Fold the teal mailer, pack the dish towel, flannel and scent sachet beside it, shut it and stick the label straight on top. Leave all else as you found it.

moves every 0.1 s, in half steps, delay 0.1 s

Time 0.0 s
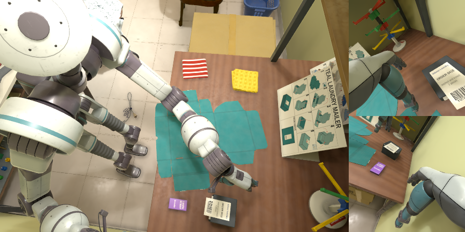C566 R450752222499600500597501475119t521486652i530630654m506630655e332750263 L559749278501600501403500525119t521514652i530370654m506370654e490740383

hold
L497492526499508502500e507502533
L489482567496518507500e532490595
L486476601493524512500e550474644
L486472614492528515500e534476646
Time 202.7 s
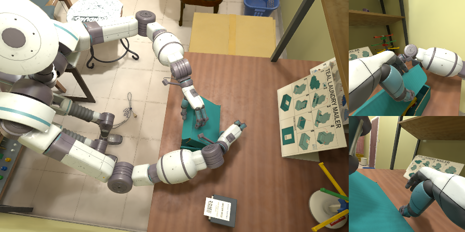C566 R563760348517585550581459541065t521515653i530601655m506601654e427755286 L513736349493585448429532563067t521486653i530398655m506399654e449718497

L504558499497498490500
R500502500 L498558501499500496500
L490548501501500510500
L484542500504500522500t498497500m500501501
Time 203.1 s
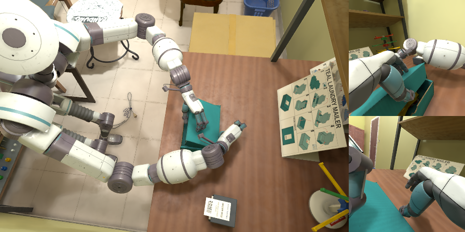C566 R563760348517584551581459541065t521515653i530601655m506601654e427755286 L513746349497585447431536562069t522487653i530398655m506397654e446723497

L487530499504500522500
L493518498503502512500t498495500m500504501
Lt498493500m500506501
Lt498492499m500507501
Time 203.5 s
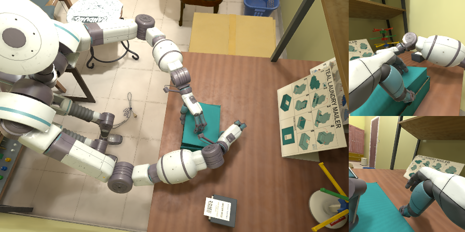C566 R563760348517584551581459541065t521515653i530601655m506601654e427755286 L511750350490585448427530562072t522489654i530398655m506394654e446724497

hold
Lt498491499m500508501
R502502499 Lt498490499m501509500
R504502499 Lm501510500
Lt498489499
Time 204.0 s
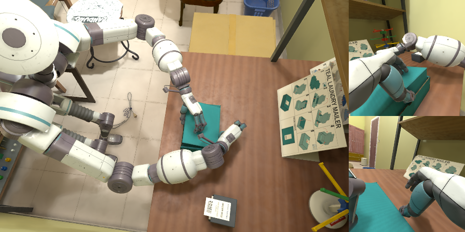C566 R563760348517584551581459541065t521515653i530601655m506601654e427755286 L511750350491585447427530561072t522489653i530398655m506395655e446724498

Lt498489499m500511500
Lt498488499m500512500
hold
L497508497t498488499m501513499
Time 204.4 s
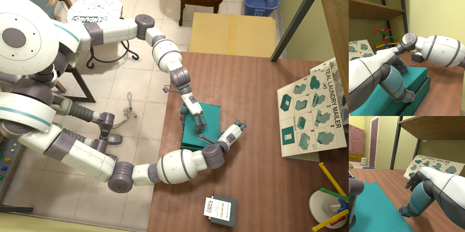C566 R563760348517584551581459541065t521515653i530601655m506601654e427755286 L511750350491585447427531561071t521488653i530398655m505395655e446724498

Lt499487499
Lm501514499
Lt499487499
Lt499487499m500515498
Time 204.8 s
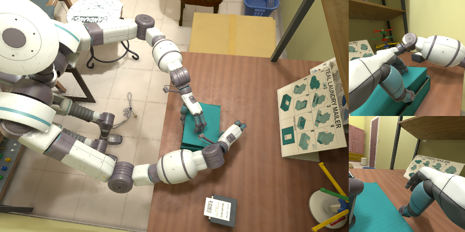C566 R563760348517584551581459541065t521515653i530601655m506601654e427755286 L511750350491585447427531561070t521487653i530398655m506395655e446724498

Lt499487499
Lt499487499m500516498
Lt499486499
Lt500486499m500517498
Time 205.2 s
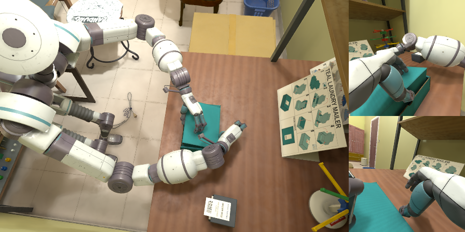C566 R563760348517584551581459541065t521515653i530601655m506601654e427755286 L511750350491585447427531562069t520487653i530398655m506396655e446724498

hold
Lt500488499i500499500
L491510498t500492500i500495500m501513498
R499502498 L482512503504502505500t500496500i500492500m501509498
L474516505503502503500t501502501i500490500m501504499
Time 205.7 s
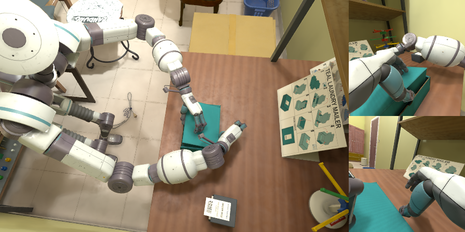C566 R563760348517584551581459541065t521515653i530601655m506601654e427755286 L511750350491585447428531562071t520486653i530395655m506395655e446724498

L472514505t500508501i500490500m500498500
L473512507502502501500t500516500i500489500m500491501
L475512509t500518500i500489500m500487501
R505494495 L479526506501502498500t501513499i500493500m500487501e489504511
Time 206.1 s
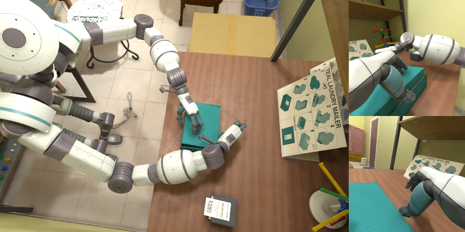C566 R563760347517584551581459541065t521515653i530601655m506601654e427755286 L506752352492585448428532562093t521498654i530381655m506388655e443725501

R510482485 L485542500500502494500m500489500
R515472479 L491556498500500492500t500502499m499493500
R516470477 L492560500500500492500
R511466464 L494546500500500494500t500501500
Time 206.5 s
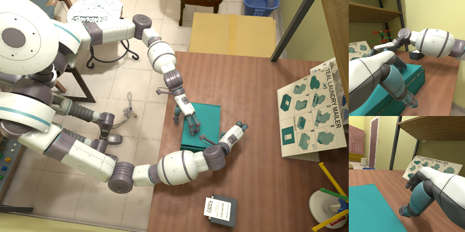C566 R564757345517584551581459541065t521515653i530601655m506601654e429753286 L504758352496585447430536562112t521507653i530376655m507373654e440728502

R504458445e503472466 Lm499502500
R495452435 L499484498m498504501
R487450437 L499444498m498506501
R483448445 L501408498m499505500e524450504
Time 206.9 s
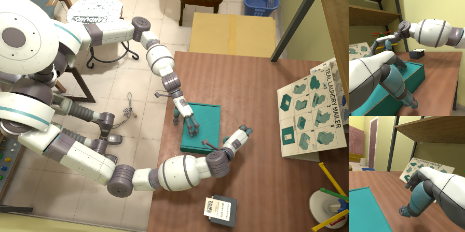C566 R565747334517584551581459541065t521515653i530601655m506601654e430747278 L503761352500585447431539562113t521508653i530376655m506373655e439730503

R482444449 L500398500m500502500
R486460464 L498426501
R494484485 L498468501501502502500
hold
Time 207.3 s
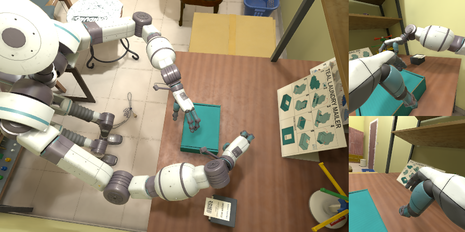C566 R562738325518584551581458541066t521515653i530601655m506601654e429744273 L503744352499585447431537562112t521508653i530376655m505376655e442723503

hold
hold
hold
hold
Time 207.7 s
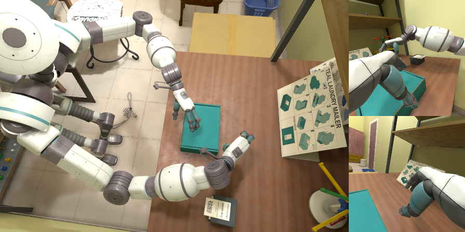C566 R562738325517584551581459541065t521515653i530601655m506601654e429744273 L503744352498585447431537563112t521508653i530376655m505376655e442722503

R498498501
hold
hold
hold
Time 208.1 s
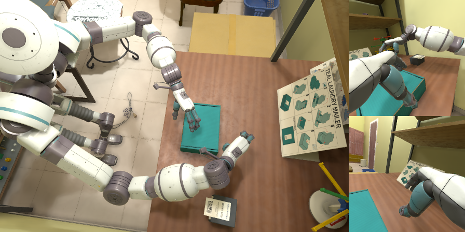C566 R562738325517584551581459541066t521515653i530601655m506601654e429744273 L503744352498585447431537563112t521508653i530376655m505376655e442722503

Rt500499500i500501500
Rt500495501i499506501m500491497
Rt500486501i496515501m501469481
Rt501478500i494521500m502457458
Rt501478498i494519498m502468450
Rt500486497i496512497m502486462
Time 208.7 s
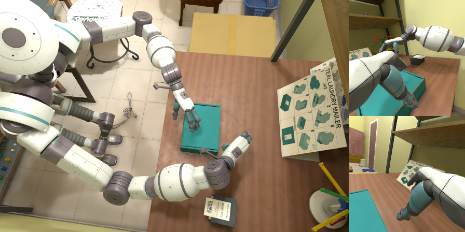C566 R562738325517584551581459541078t522492654i524624655m508557612e429744273 L503744352498585447431537563112t521508653i530376655m505376655e442722503

Rm501498484
Rm500499493
hold
Rt500499500
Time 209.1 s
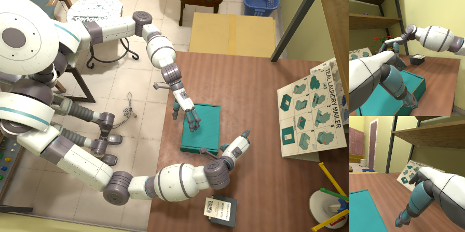C566 R562738325517584551581459541084t521487652i522628653m508554594e429744273 L503744352498585447431537563112t521508653i530376655m505376655e442722503

hold
hold
hold
R477502471498514494500t500503501i499497501 L511496511503502497500
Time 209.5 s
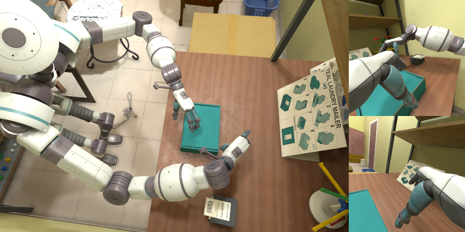C566 R562738325517584551581459541085t521486652i522628653m508554593e429744273 L503744352498585447431537563112t521508653i530376655m505376655e442722503

R455504442497528488500t500506501i499493501 L520492521505506496500
R441506423498534484500t500509501i500491501 L524490527507508496500
R442504427500534484500t500510501i500491500 L521490525507510496500
R444508430498534484500t500510500i500494498 L524492529509510495500
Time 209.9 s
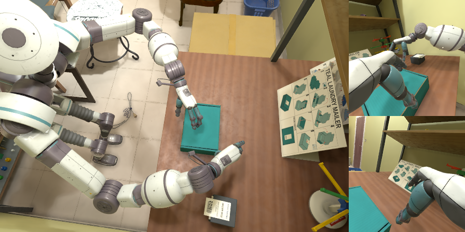C566 R552739311536583543584451524069t522496653i521616657m508554593e411755262 L507742357498587451436536568112t521508653i530376655m505376655e443718505

R447508434498534484500t500511500i500496498 L527492530507508496500
R446506432498534484500t500511500i500496499 L526492528507508496500
R445506430498534486500t500511500i500493500 L524492529507508496500
R445506430498534486500t500511500i500491500 L524490527509510495500
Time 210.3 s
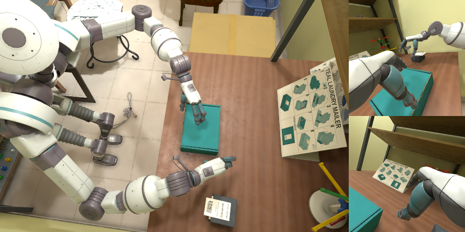C566 R543739298552579533582443507054t522508653i521610655m508554593e397762258 L512741363498590456441535573112t521508653i530376655m505376655e443715506

R448506431498534484500t500510500i500490500 L524492529508510498500e505480503
R448508431498534484500t500510500i500489500 L524494527508508498500
R448508431498536486500t500509500i500489500 L526492528507508496500
R448508431498536486500t500509500i501489500 L524492527509508495500
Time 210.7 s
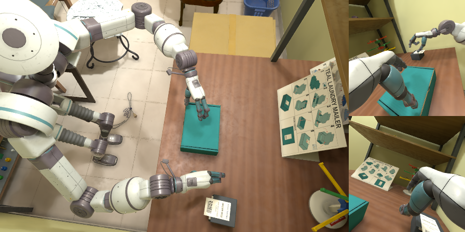C566 R532740281568572516574434486032t521522653i522595655m508554593e378776262 L518739369498592461447532579112t521508653i530376655m505376655e444711506

R450508431496536485500t500509500i501494500 L524492529509508495500
R450510431496536485500t500506499i501492499m500500499 L524492529507508496500
R450512431496536487500t500498500i500499500m500501500 L526494528507510496500
R454520432496536487500t500499500i500497500 L533500537511512495500
